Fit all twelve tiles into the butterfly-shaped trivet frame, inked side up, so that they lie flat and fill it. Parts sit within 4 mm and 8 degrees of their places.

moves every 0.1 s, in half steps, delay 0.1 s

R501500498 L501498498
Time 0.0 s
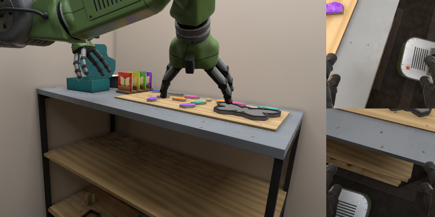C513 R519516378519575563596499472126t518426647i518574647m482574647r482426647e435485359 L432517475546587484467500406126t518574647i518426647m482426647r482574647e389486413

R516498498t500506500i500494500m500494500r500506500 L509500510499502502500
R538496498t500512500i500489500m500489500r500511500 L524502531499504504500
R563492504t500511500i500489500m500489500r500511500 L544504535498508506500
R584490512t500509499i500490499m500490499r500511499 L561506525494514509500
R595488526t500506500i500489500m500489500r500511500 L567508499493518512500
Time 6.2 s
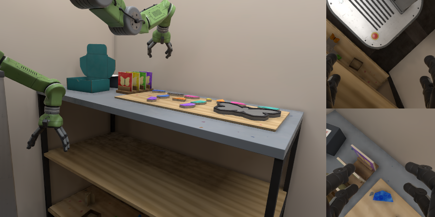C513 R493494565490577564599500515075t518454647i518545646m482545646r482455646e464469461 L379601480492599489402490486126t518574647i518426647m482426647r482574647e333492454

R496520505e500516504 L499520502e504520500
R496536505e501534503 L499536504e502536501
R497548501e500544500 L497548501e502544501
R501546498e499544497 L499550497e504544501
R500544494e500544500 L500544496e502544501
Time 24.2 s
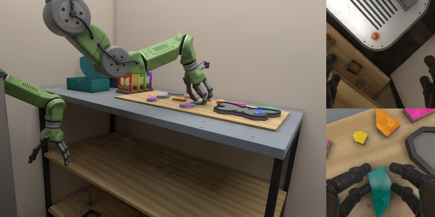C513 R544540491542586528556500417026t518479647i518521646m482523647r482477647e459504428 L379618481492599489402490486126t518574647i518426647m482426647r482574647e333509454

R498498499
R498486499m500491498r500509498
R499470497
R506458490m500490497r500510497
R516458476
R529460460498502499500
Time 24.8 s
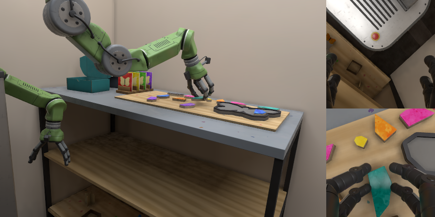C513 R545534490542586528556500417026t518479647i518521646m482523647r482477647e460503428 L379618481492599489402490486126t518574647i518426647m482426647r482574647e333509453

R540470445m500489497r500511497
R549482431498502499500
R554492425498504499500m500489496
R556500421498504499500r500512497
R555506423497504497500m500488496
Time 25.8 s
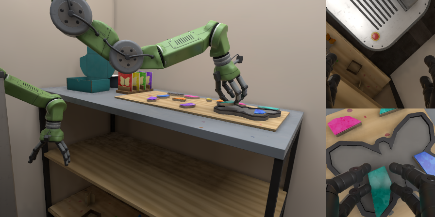C513 R569533458544587524552497415026t518479647i518521646m482523647r482477647e470500421 L379618481492599489402490486126t518574647i518426647m482426647r482574647e333509453

Rr500514495
Rm500486496r500515495
R498498499
Rt500497500i500503500m500488496r500512495
R496500499501500498500
R496502499t500498500m500489496
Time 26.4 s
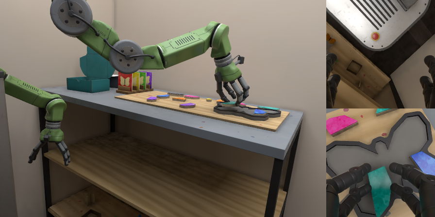C513 R569534458544587523552497415027t518478647i518521646m482523647r482477647e471500421 L379618481492599489402490486126t518574647i518426647m482426647r482574647e333509453

R496508499
R498512499r500511496
R498512499
R498508499r500511497
R496504499r500511497
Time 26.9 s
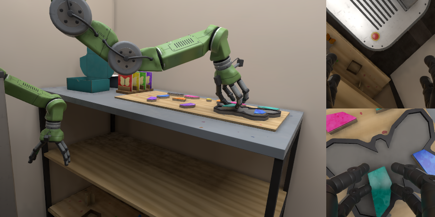C513 R569536457544586524552497415032t518476647i518524647m482523646r482477646e470501420 L379618481492599489402490486126t518574647i518426647m482426647r482574647e333509453

R497500497500498500500
Rr500511497
Rm500490497
Rr500511497
hold
Rt500497500i500503500m500493498r500507498
Rt500493500i500508500m500499499r500502499
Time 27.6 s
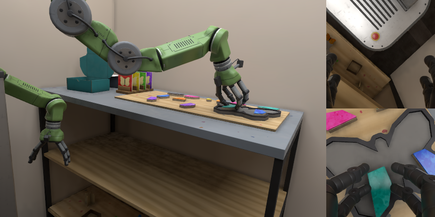C513 R569537457544586524553497415032t518476647i518524647m482523646r482477646e470501420 L379618481492599489402490486126t518574647i518426647m482426647r482574647e333509454

Rt500493500i500507500m500501499r500500499
Rm500502499r500499499
Rm500503500r500499499
Rm500504500r500498500
Rm500505501r500496501
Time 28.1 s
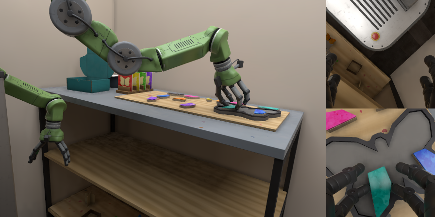C513 R569537457544586524553497415046t518469647i518531647m482525645r482475645e470501420 L379618481492599489402490486126t518574647i518426647m482426647r482574647e333509453

Rm500506501r500495501
Rm500505501
hold
hold
Rr500499500
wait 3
R498496499
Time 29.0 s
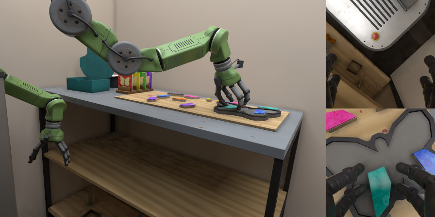C513 R569537457544586524553497415046t518469647i518531647m482531646r482469646e470501420 L379618481492599489402490486126t518574647i518426647m482426647r482574647e333509453

hold
R498496499
hold
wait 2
R498480499t500505500i500495500m500496500r500504500
R497464503500498500500
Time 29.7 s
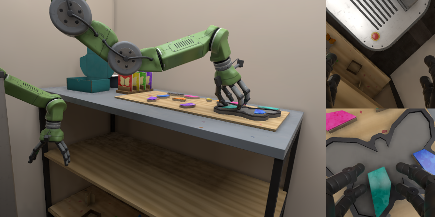C513 R569537457544586524553497415046t518469647i518531647m482531646r482469646e470501420 L379618481492599489402490486126t518574647i518426647m482426647r482574647e333509453

R493462517501490498500t500505500i500495500r500504500
R488468534501478496500t500505500i500495500m500496500r500504500
R483474562506460496500m500496500r500504500
R478478586509446495500m500496500
R474488606511434494500t500503499i500496499r500503500
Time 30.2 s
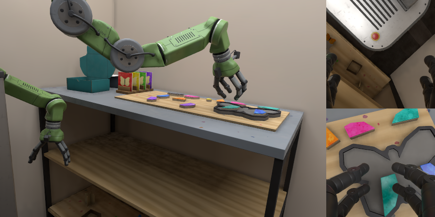C513 R567528465541585533566497425032t518477647i518524647m482526646r482475646e471499422 L379618481492599489402490486126t518574647i518426647m482426647r482574647e333509454

R471494620513424494500t500500499i500499500r500501500
R470504622514422497500t500499500
R471510620513424499500
R475514604510434502500i500501500
R479516584510446502500
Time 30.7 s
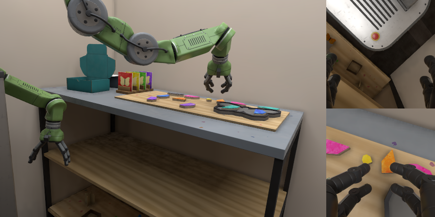C513 R560528497512579560598499482029t518477646i518522646m482523646r482477646e482493430 L379618481492599489402490486126t518574647i518426647m482426647r482574647e333509453

R484514556510462502500
R487510532508476501500
R492504514506488500500
hold
hold
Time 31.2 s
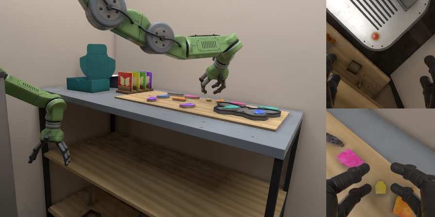C513 R556532512490574566599500514030t518477647i518523646m482523646r482477646e492484437 L379618481492599489402490486126t518574647i518426647m482426647r482574647e333509453

hold
R498520499
R497538497
R497538497
R498526499
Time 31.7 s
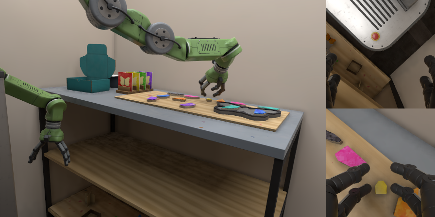C513 R556536512490574566599500514030t518477647i518523646m482523646r482477646e492485437 L379618481492599489402490486126t518574647i518426647m482426647r482574647e333509453

R498514499
hold
hold
hold
Rt500505500i500496500m500496500r500504500
hold
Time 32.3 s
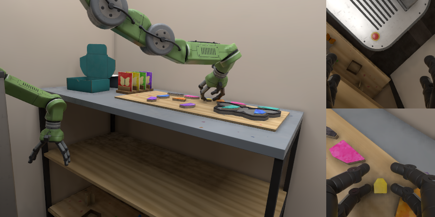C513 R556540512490574566599500514030t518477647i518523646m482523646r482477646e492486437 L379618481492599489402490486126t518574647i518426647m482426647r482574647e333509453

Rt500505500i500496500
Rt500505500i500495500m500496500r500504500
Rt500503500r500504500
Rt500502500m500496500
Rt500502499i500497499m500498499r500503499
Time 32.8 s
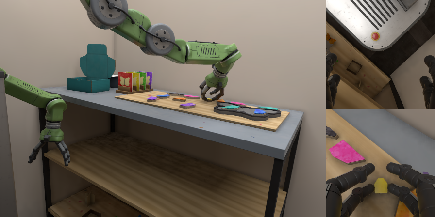C513 R556540512490574566599500514016t518484646i518516646m482518646r482483647e492486437 L379618481492599489402490486126t518574647i518426647m482426647r482574647e333509453

Rt500504498i500495498m500495498r500506498
Rm500495498
Rt500503499i500495498m500493498r500507498
Rt500502500i500497499
hold
Rr500506498
R498490499t500495502i500505503m500498501r500501501
R498476499t500495502m500497501
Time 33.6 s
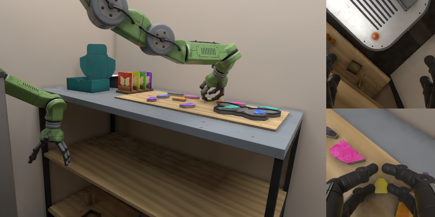C513 R556540512490574566599500514005t518489645i518510644m482517646r482483646e492486437 L379618481492599489402490486126t518574647i518426647m482426647r482574647e333509453

R501464492498504499500i500505502r500502500
R510458480494510500500r500503499
R522460461494520500500m500496499r500504499
R537466440496530499500r500504499
R548478418500540500500m500495499r500505499
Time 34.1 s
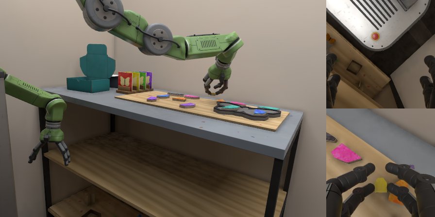C513 R560531506498576564600500503015t518485647i518515647m482517648r482482647e491486435 L379618481492599489402490486126t518574647i518426647m482426647r482574647e333509453

R558486405500548500500
R562498400500550500500m500495498r500506498
R565504399500552500500m500494498
R558510405500548500500
R548516418500542500500m500494498r500506498
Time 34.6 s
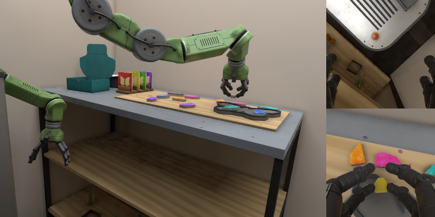C513 R577530479526576559591501459015t518485647i518515647m482517647r482483647e487491424 L379618481492599489402490486126t518574647i518426647m482426647r482574647e333509453

R535514441501530498500r500507498
R522512461504520495500m500493497r500507497
R511506478504512495500
R502502490501506496500
Rr500508497
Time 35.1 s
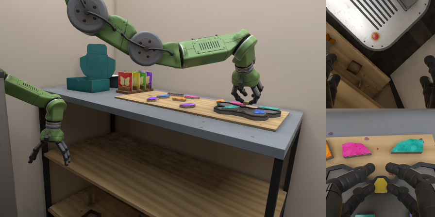C513 R585533467539574554581501441015t518485647i518515647m482517647r482483647e485494419 L379618481492599489402490486126t518574647i518426647m482426647r482574647e333509453

Rm500492497
hold
hold
R496500499r500509497
R496502499m500491497
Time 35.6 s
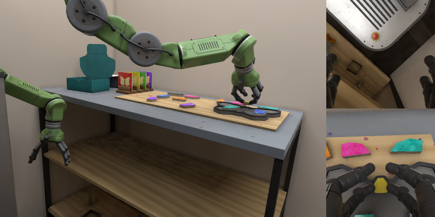C513 R585533467540574554581500441015t518485647i518515647m482517647r482483647e484494419 L379618481492599489402490486126t518574647i518426647m482426647r482574647e333509454

R496508499
R498512499
R498510499r500510497
R498506499m500490497
R497502501
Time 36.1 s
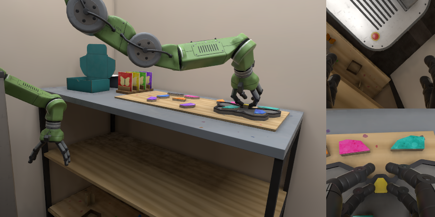C513 R585536467540574554581500441015t518485647i518515647m482517647r482483647e484495419 L379618481492599489402490486126t518574647i518426647m482426647r482574647e333509453

R497500501
Rr500511497
Rm500489496
hold
hold
R499500502t500494500i500505500m500494497r500505497
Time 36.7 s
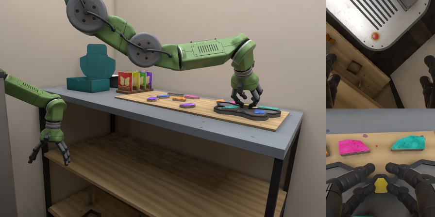C513 R585536467540574554581500441015t518485647i518515647m482517647r482484647e484495419 L379618481492599489402490486126t518574647i518426647m482426647r482574647e333509454

Rt500491500i500509500m500500497r500500497
Rt500492500m500501497r500498497
Rm500502498r500497498
Rm500503500r500496500
Ri500501500m500504501r500496501
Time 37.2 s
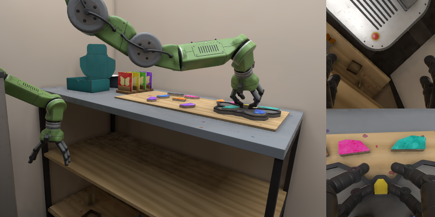C513 R585536467540574554581500441032t518476647i518524647m482519644r482481644e484495419 L379618481492599489402490486126t518574647i518426647m482426647r482574647e333509453

Rm500505502r500495502
Rm500504502
hold
Rm500502501
hold
Rm500501500
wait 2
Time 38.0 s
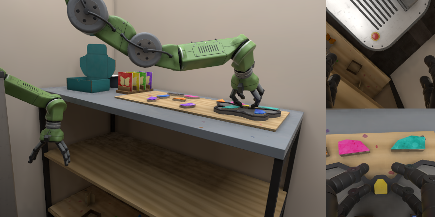C513 R585536467540574554581500441033t518476647i518524647m482525647r482476646e484495419 L379618481492599489402490486126t518574647i518426647m482426647r482574647e333509454

R498480499t500495500i500505500m500505500r500494501
R497464503t500489500i500511500m500511500r500489501
R488460513497502501500t500488500i500512500m500512500r500488500
R477468525494504504500
R462474547497508503500
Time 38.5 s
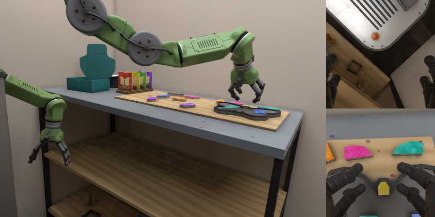C513 R584530469540575552580500440054t518465647i518534647m482535647r482466647e484494420 L379618481492599489402490486126t518574647i518426647m482426647r482574647e333509453

R446480564499510502500
R432488578499512502500
R427492585500514500500
R424496588500514500500
R423498590500514500500
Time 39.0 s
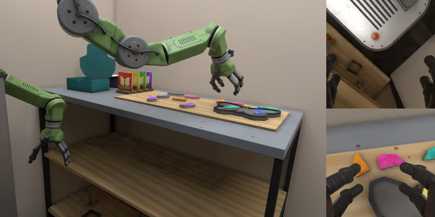C513 R568527488544577547573500431058t518463647i518537647m482537647r482463646e474496427 L379618481492599489402490486126t518574647i518426647m482426647r482574647e333509454

R425498590500514500500
R425498589500514500500
R425504589500514500500
R426512587500514500500
R435516575500512500500
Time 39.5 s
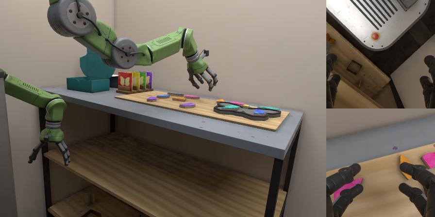C513 R549528513550577540562500422058t518463647i518537647m482537647r482463646e463498435 L379618481492599489402490486126t518574647i518426647m482426647r482574647e333509454

R447516561503510499500
R462514541503506497500
R476510523504502495500
R488504508504500495500
R496500500
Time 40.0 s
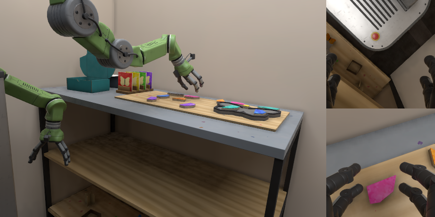C513 R538532526555575538557500418058t518463647i518537647m482537647r482463646e458498441 L379618481492599489402490486126t518574647i518426647m482426647r482574647e333509453

hold
hold
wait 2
R501500498
hold
hold
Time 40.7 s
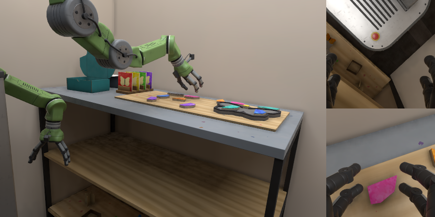C513 R538532526555574538557500418058t518463647i518537647m482537647r482463646e458499441 L379618481492599489402490486126t518574647i518426647m482426647r482574647e333509453

hold
R499520497500502500500
R499538497
R498538499
R498526499
R499512497
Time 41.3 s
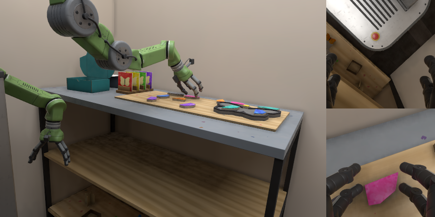C513 R538538526555574538556500417058t518463647i518537647m482537647r482463646e458500441 L379618481492599489402490486126t518574647i518426647m482426647r482574647e333509453

R499504497
hold
hold
Rt500503500i500497500m500497500r500502500
R498498499t500505500i500495500m500495500r500505500
Rt500505500
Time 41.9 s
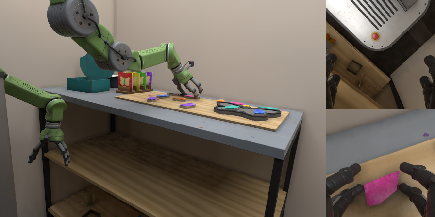C513 R538540526555574538556500417056t518464647i518536647m482536647r482464646e458500440 L379618481492599489402490486126t518574647i518426647m482426647r482574647e333509454

Rt500502500r500503500
Rt500504499i500494499m500493499r500507499
hold
Rt500505499i500493499m500491499r500509499
Rt500499500i500502500m500497500r500502500
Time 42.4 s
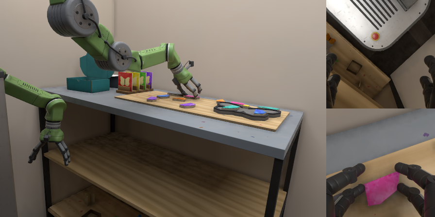C513 R538540526555574538557500418042t518470646i518528646m482534647r482467646e457500440 L379618481492599489402490486126t518574647i518426647m482426647r482574647e333509453

R501494498i500504501r500502500
R499482497m500496500r500503500
R501468496r500504500e505498504
R510460487499500504500m500495499e509494504
R522458472496498505500m500495499r500505499e517488500
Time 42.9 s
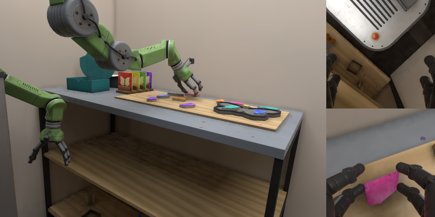C513 R539536525555574538557500418046t518469646i518531647m482534647r482466647e458500440 L379618481492599489402490486126t518574647i518426647m482426647r482574647e333509453

R541462452496496505500m500494499e520490489
R556474432499494502500r500506499e522498477
R568484417500494500500m500494499e523502469
R576490408498492499500r500507499
R580496403498492499500m500493499
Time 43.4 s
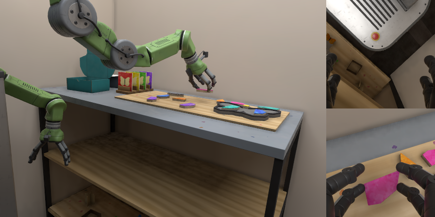C513 R552529509552576539560500420046t518469646i518531647m482533647r482466647e463499436 L379618481492599489402490486126t518574647i518426647m482426647r482574647e333509453

R580498403498494499500r500508499
R578498404498494499500m500492499
R578498404499492497500r500508499
R578498404499492497500r500509499
R578498404498494499500
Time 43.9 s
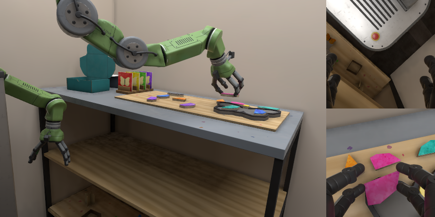C513 R574529483549576542566498425046t518469646i518531647m482533647r482467647e473497427 L379618481492599489402490486126t518574647i518426647m482426647r482574647e333509453

R578502404498494499500m500491498
R574508407499492497500r500510498
R565512418499494497500m500490498
R552512435501496498500m500490498
R534510453501498496500
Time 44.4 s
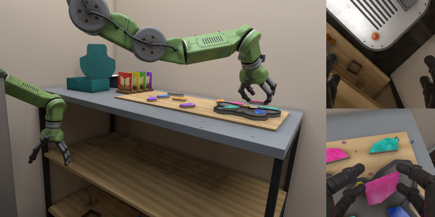C513 R594531459547576544571497430047t518469646i518531647m482533647r482467647e487491419 L379618481492599489402490486126t518574647i518426647m482426647r482574647e333509453

R518508471504498495500m500489498r500511498
R506504485
R500496496501500496500
Rm500488497r500512497
R496498500
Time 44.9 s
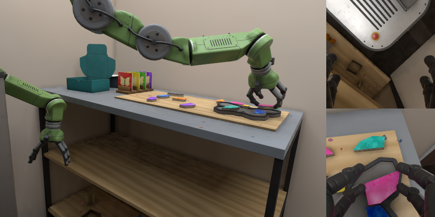C513 R598533453548574547572497431047t518469646i518531647m482533647r482467647e491489416 L379618481492599489402490486126t518574647i518426647m482426647r482574647e333509453

hold
R497498501t500497501i500503500m500490498r500509498
R495500502
R493504501t500498500i500502500m500491498
R496510500
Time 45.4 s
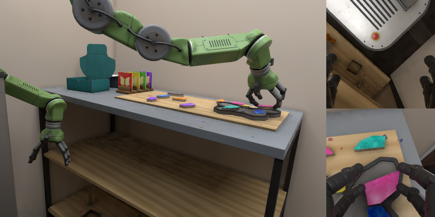C513 R598534453548574547572497431051t518467647i518533647m482533647r482467647e491490416 L379618481492599489402490486126t518574647i518426647m482426647r482574647e333509453

R498512499
R498510499
R496506499r500509497
R496502499m500492498
R497500497r500508498
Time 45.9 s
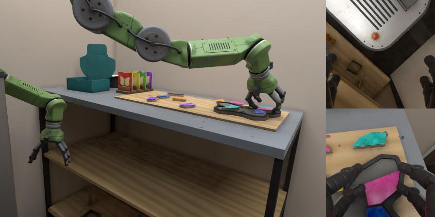C513 R598536453548574547572497431051t518466646i518534647m482533646r482467646e490490416 L379618481492599489402490486126t518574647i518426647m482426647r482574647e333509453

hold
R496498499
Rm500492499
Rr500508499
hold
Rm500493499
R496498500
Rr500508499
Rm500493500
Rr500507500
hold
Rt500498500i500502500m500495500r500505500
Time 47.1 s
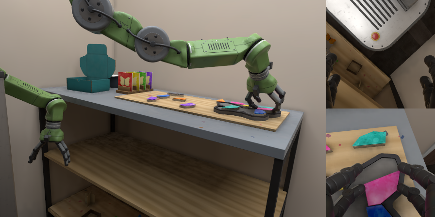C513 R597536453548574547572496431051t518466646i518534647m482533647r482467646e490491416 L379618481492599489402490486126t518574647i518426647m482426647r482574647e333509453

R498498499t500494500i500506500m500500499r500500499
R499498497500502500500m500501500r500499500
Rm500502500r500498500
Rm500503500r500498500
Rm500504500r500497500
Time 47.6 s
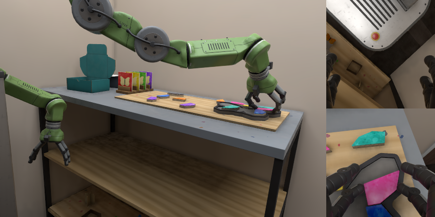C513 R597536453549574546571496430062t518461646i518539647m482534646r482465647e490491416 L379618481492599489402490486126t518574647i518426647m482426647r482574647e333509453

Rm500505500r500496500
Rm500505500
Rm500505500
Rm500502500
R497496501
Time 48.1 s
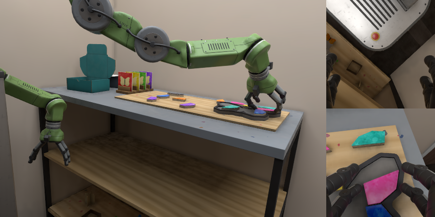C513 R597537453549574546571496430063t518461646i518539647m482540646r482461647e490491416 L379618481492599489402490486126t518574647i518426647m482426647r482574647e333509453

hold
hold
R498474499t500495500i500505500m500504500r500495500
R496454500t500494500i500506500m500505500r500494500
R485460509497496503500
R469480522495492507500i500503500r500497500
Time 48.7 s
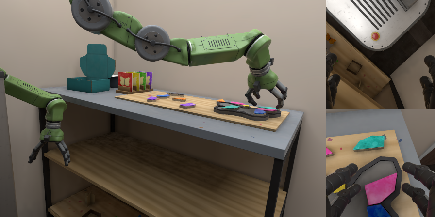C513 R597532453549574546571496430070t518457646i518542647m482543646r482458647e490490416 L379618481491599489402490486126t518574647i518426647m482426647r482574647e333509453

R450488538496486505500
R430488550497480501500e463524511
R415482561499474502500e456526512
R406480568499472502500e455520514
R402480573499472504500e458514518
